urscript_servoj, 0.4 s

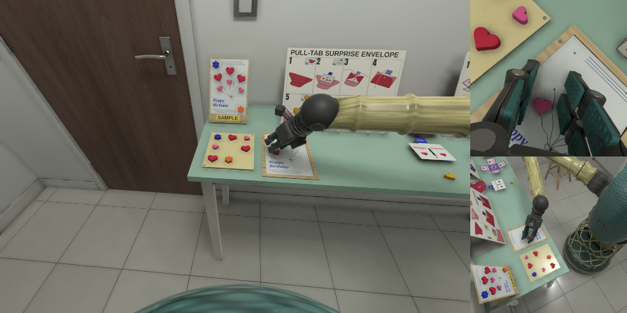R joints 119 60 65 133 72 59 56, 658 -175 39, 52 22 -82, 39 -92 0, 34. Torso joints 422. Camera 133 -5 475, 73 -4 -68, -5 -100 0
servoj([2.0746, 1.0473, 1.1411, 2.3137, 1.2643, 1.0285, 0.9786])
rq_move(177)
set_torso([0.422])

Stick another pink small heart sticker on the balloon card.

servoj([2.0853, 0.9027, 1.1896, 2.2910, 1.2516, 1.1486, 1.2406])
